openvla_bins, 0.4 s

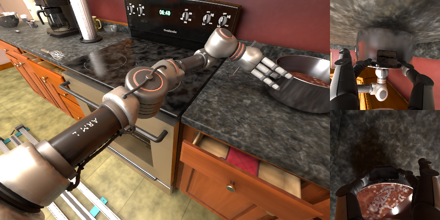R 677 -121 501, 26 74 62, -16 67 -72, 61, tips 0 -43 145, 23 82 144, 0 35 146, -23 82 144. L 403 -149 536, 92 37 16, 14 -67 72, 63, tips 0 43 145, 23 -86 142, 0 -37 146, -23 -84 143. Base. Camera 366, 0 -73 -68

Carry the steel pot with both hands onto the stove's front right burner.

126 128 126 128 128 128 93 128 128 128 128 128 128 128 128 128 128 128 128 128 128 128 127 128 127 97 128 128 128 128 128 128 128 128 128 128 128 128 128 128 128
